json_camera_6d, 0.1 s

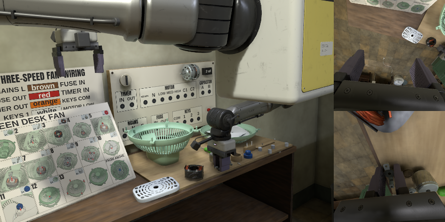R 196 196 998, 6 98 20, -50 -14 85, 20. L -229 -109 741, 6 98 20, 78 -17 60, 94. Base. Camera 431, -6 -98 -20
{"right": {"position": [0.196, 0.196, 0.998], "rotation": [-0.864, 0.157, -0.478, -0.499, -0.145, 0.854], "gripper": 0.020}, "left": {"position": [-0.229, -0.109, 0.741], "rotation": [-0.623, -0.119, 0.773, 0.780, -0.173, 0.601], "gripper": 0.094}, "base": [0.000, 0.000, 0.000]}

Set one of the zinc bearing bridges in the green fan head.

{"right": {"position": [0.197, 0.196, 0.997], "rotation": [-0.864, 0.157, -0.478, -0.499, -0.145, 0.854], "gripper": 0.014}, "left": {"position": [-0.229, -0.109, 0.741], "rotation": [-0.623, -0.119, 0.773, 0.780, -0.173, 0.601], "gripper": 0.094}, "base": [0.000, 0.000, 0.000]}
